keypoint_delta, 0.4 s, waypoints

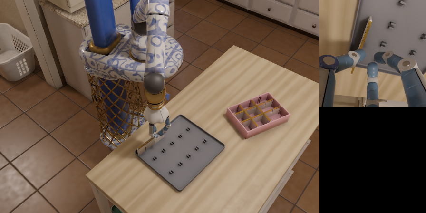R -32 988 759, 1 100 -6, 56 -6 -83, 14, tips 0 -21 147, 10 5 147, -11 6 146. Base. Camera 1085, -2 74 67, 100 2 0

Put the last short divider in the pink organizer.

R472511487489499515502503513i501501500m500500500 B500500500
